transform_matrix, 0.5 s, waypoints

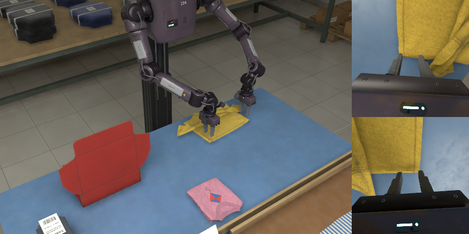R 483 -31 56, 2 0 -100, 99 15 2, 36. L 449 253 57, 2 -1 -100, -100 -8 -1, 36. Base. Camera 1726 -1052 1350, -67 44 -60, 55 83 -1
right matrix: -0.149 0.989 0.016 0.483 0.989 0.149 0.000 -0.031 -0.002 0.016 -1.000 0.056; gripper: 0.036
left matrix: 0.081 -0.997 0.015 0.449 -0.997 -0.082 -0.009 0.253 0.010 -0.014 -1.000 0.057; gripper: 0.036
base: 0.000 0.000 0.000

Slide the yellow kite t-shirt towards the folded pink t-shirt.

right matrix: -0.151 0.988 0.004 0.480 0.988 0.151 -0.003 -0.029 -0.003 0.003 -1.000 0.016
left matrix: 0.147 -0.989 -0.001 0.453 -0.989 -0.147 -0.001 0.254 0.000 0.001 -1.000 0.017
